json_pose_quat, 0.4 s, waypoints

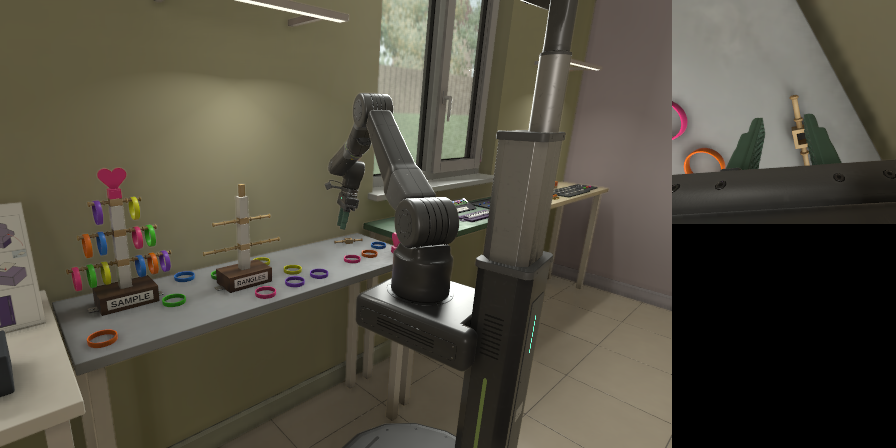R 612 -338 86, 11 15 -98, 82 -58 0, 40. Base. Camera -394 853 522, 63 -73 -27, -75 -66 3
{"arm": {"position": [0.612, -0.338, 0.086], "rotation": [0.042, -0.883, -0.459, -0.086], "gripper": 0.040}, "base": [0.000, 0.000, 0.000]}

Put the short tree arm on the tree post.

{"arm": {"position": [0.608, -0.386, 0.063], "rotation": [0.043, -0.860, -0.503, -0.077]}}
